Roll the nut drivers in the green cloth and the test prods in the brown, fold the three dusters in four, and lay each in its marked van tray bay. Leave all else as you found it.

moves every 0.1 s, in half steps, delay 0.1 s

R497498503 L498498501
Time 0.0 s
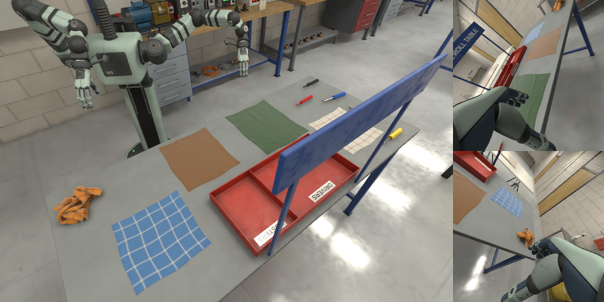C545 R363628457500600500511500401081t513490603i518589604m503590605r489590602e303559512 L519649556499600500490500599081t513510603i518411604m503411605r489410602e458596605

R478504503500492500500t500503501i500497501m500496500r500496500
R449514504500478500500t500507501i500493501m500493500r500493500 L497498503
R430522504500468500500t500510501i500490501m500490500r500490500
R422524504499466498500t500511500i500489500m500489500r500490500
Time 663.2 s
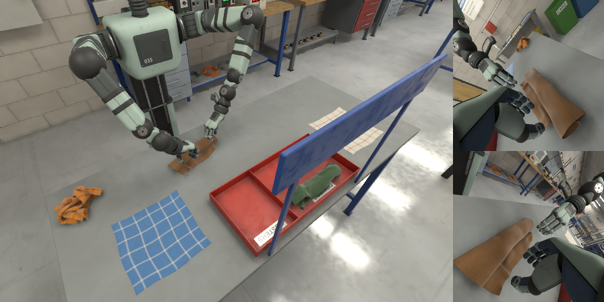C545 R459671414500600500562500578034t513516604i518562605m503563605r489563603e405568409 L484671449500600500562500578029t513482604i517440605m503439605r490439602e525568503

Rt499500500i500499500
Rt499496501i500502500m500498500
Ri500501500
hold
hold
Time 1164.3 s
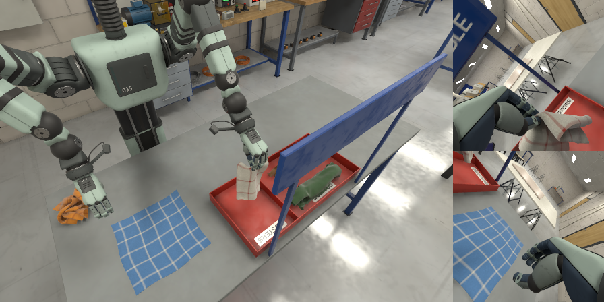C545 R413646343500600500558500419026t513520604i518559605m504558606r490559602e359539363 L523632369510598485443518580000t512470604i518459605m504460607r489462603e481534433

hold
hold
hold
hold
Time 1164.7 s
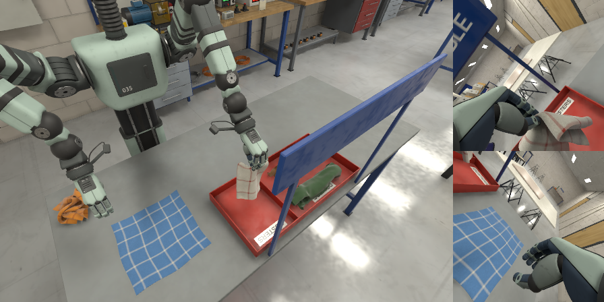C545 R413646343500600500558500419026t513520604i518559605m504558606r490559602e359539363 L523632369510598485443518580000t512470604i518459605m504460607r489462603e481534433

hold
L504502492497500499500
L509506482497500497500
L512508479497498497500
L512510479495498497500
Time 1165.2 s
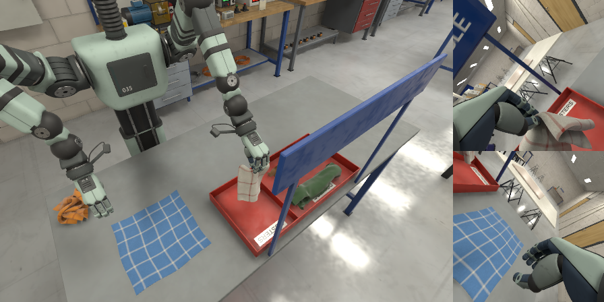C545 R413646343500600500558500419026t513520604i518559605m504558606r490559602e359539363 L525633367512598484443520580000t512470604i518459605m504460607r489462603e481536432

L510508480495498497500
L510508480495498497500
L512508479494500496500
L512508479494500496500
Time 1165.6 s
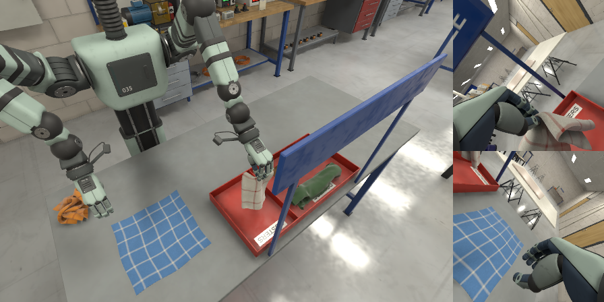C545 R413646343500600500558500419026t513520604i518559605m504558606r490559602e359539363 L528636361514597480443525578000t512470604i518459605m504460607r489462603e483541428

L512508479
L510508480495498497500
L511512482
L512516484495500497500
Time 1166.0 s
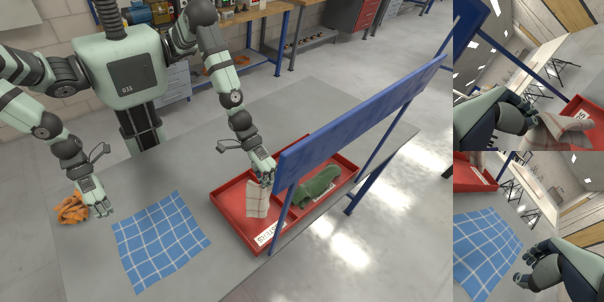C545 R413646343500600500558500419026t513520604i518559605m504558606r490559602e359539363 L530637356516596478443528577000t512470604i518459605m504460607r489462603e484545426

L512520486495500497500
L514518485497500497500
L514518485496500495500
L512518486494500496500
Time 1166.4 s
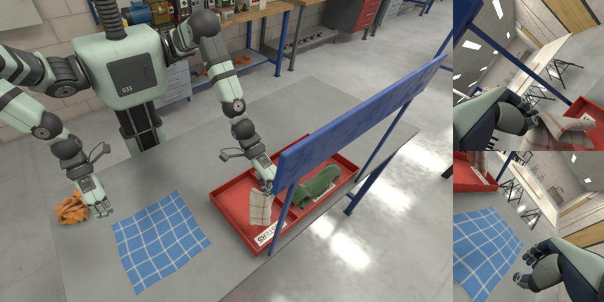C545 R413646343500600500558500419026t513520604i518559605m504558606r490559602e359539363 L533642352518595475443531576000t512470604i518459605m504460607r489462603e486550423

L512518486495500497500
L513518487
L508522493497500499500
L504526499
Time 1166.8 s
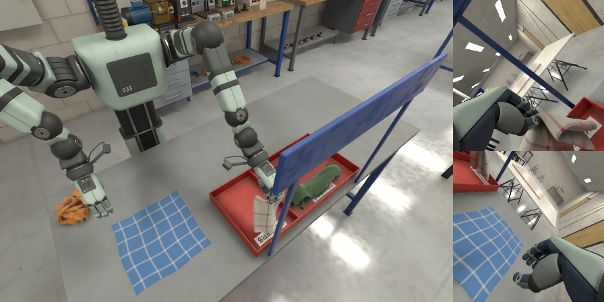C545 R413646343500600500558500419026t513520604i518559605m504558606r490559602e359539363 L536646348520594473444534576000t512470604i518459605m504460607r489462603e488556421

L503528501
L501524502
L499514503
L499504503
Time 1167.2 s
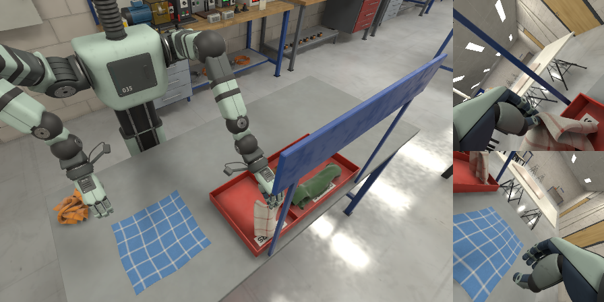C545 R413646343500600500558500419026t513520604i518559605m504558606r490559602e359539363 L536652348521594472444534575000t512470604i518459605m504460607r489462603e489562419

hold
hold
hold
hold
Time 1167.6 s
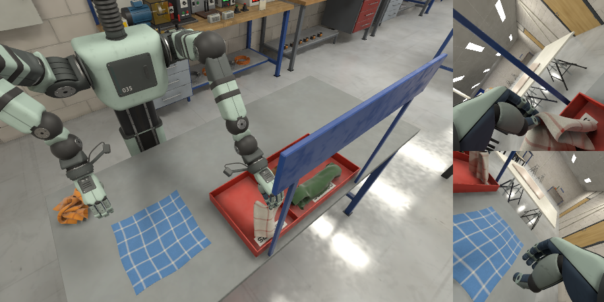C545 R413646343500600500558500419026t513520604i518559605m504558606r490559602e359539363 L536652348521594472444534575000t512470604i518459605m504460607r489462603e489562419

hold
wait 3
L499502504500492500500
L497504505501484502500
L495506504501482502500
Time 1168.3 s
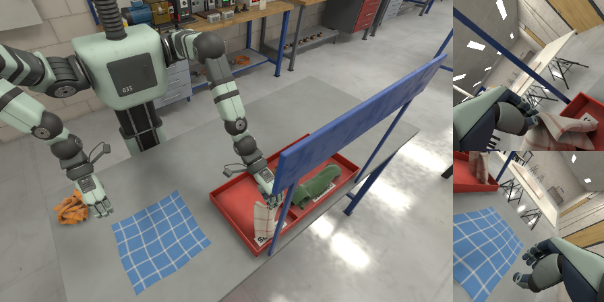C545 R413646343500600500558500419026t513520604i518559605m504558606r490559602e359539363 L536653348521594474440534572000t512470604i518459605m504460607r489462603e488563419

L497506503503480501500
L497506505503480501500
L498506507500482500500
L494508513500486500500
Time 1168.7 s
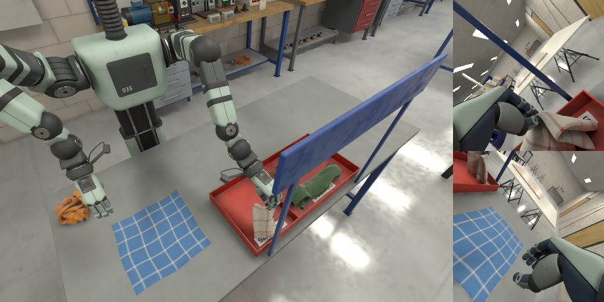C545 R413646343500600500558500419026t513520604i518559605m504558606r490559602e359539363 L536655348524595478430533563000t512470604i518459605m504460607r489462603e485565417

L494508519503488501500
L492510521503490501500
L490512522501492502500
L490512520
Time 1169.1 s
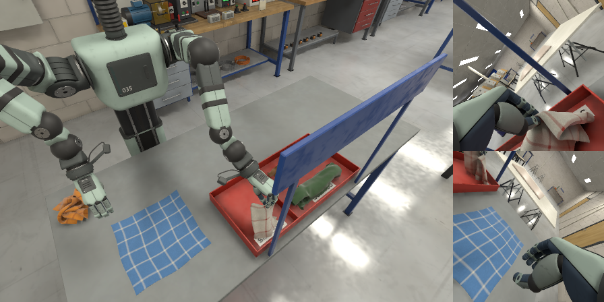C545 R413646343500600500558500419026t513520604i518559605m504558606r490559602e359539363 L534657352525595481425531558000t512470604i518459605m504460607r489462603e484565416

L492512520500498500500
L492512520
L492512520
L490512520
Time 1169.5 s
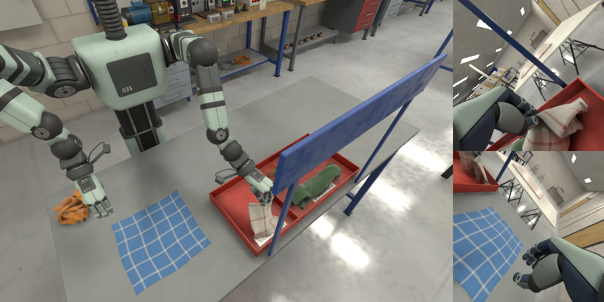C545 R413646343500600500558500419026t513520604i518559605m504558606r490559602e359539363 L532660356525595481424531557000t512470604i518459605m504460607r489462603e484566416

L490512520
L492512520501502502500
L491514518
L493512517501504502500
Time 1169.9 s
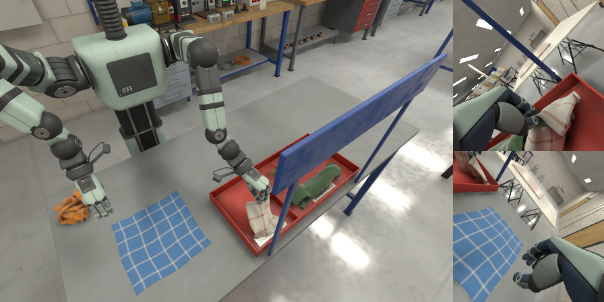C545 R413646343500600500558500419026t513520604i518559605m504558606r490559602e359539363 L530663359524595481425530558000t512470604i518459605m504460607r489462603e484566416

L491512518500506500500
L491512518500504500500
L491512518501504502500
L491512518501504502500
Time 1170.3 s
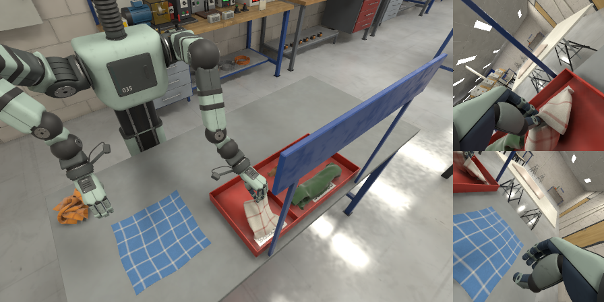C545 R413646343500600500558500419026t513520604i518559605m504558606r490559602e359539363 L528666362523595481426530561000t512470604i518459605m504460607r489462603e485566416

L493512517500504500500
hold
hold
L499498503
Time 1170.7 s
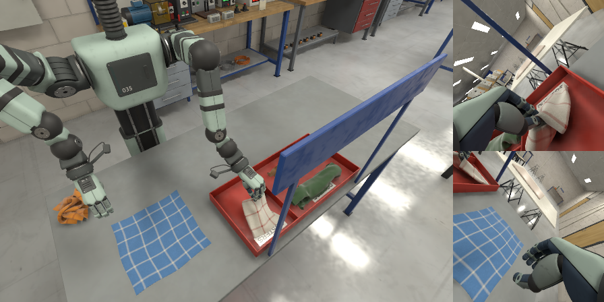C545 R413646343500600500558500419026t513520604i518559605m504558606r490559602e359539363 L526668364522596481428529562000t512470604i518459605m504460607r489462603e485567416

hold
L499500503
L496504508501504502500
L494510513501506502500
L492514515500506500500
L490516514500508500500
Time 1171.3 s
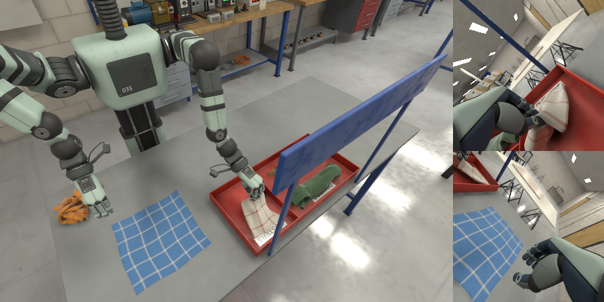C545 R413646343500600500558500419026t513520604i518559605m504558606r490559602e359539363 L525670366521596480430529565000t512470604i518459605m504460607r489462603e486567416

L489514512501508502500
L490514514501506502500
L492514515501506502500
L492514513501508502500
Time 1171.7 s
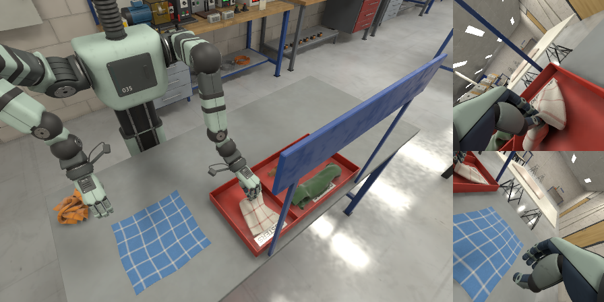C545 R413646343500600500558500419026t513520604i518559605m504558606r490559602e359539363 L523673368519596480433528569000t512470604i518459605m504460607r489462603e486569416

L490516514500508500500
L489516512500508500500
L489518512503510501500
L491518511501510502500
